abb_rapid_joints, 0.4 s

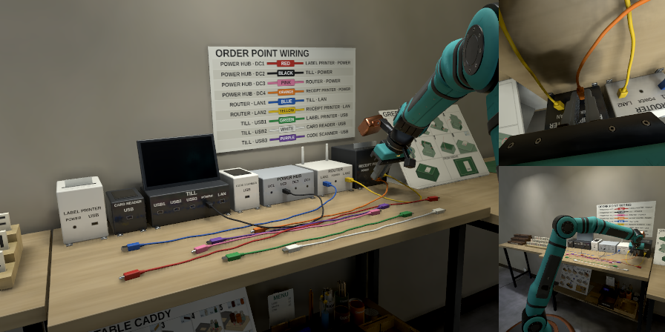R joints 28 21 88 28 44 -50, 886 -362 52, 57 6 -82, -11 99 0, 11. Camera -97 413 330, 93 -32 -19, -34 -94 -5
MoveAbsJ [28.3,21.1,88.2,27.9,44.0,-50.1], vmax, fine, tool0;
g_MoveTo 11.5;

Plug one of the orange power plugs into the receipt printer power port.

MoveAbsJ [28.2,21.5,87.8,28.2,44.1,-50.4], vmax, fine, tool0;
g_MoveTo 0.0;
